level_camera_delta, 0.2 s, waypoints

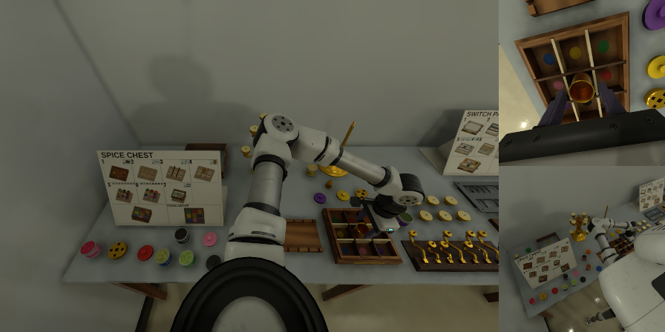R 397 614 270, -1 100 0, 0 0 100, 56. Base. Head 0 48. Camera 697, 0 74 67, 100 0 0

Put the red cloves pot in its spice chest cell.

R464473506499500499500 B500499500 E501501
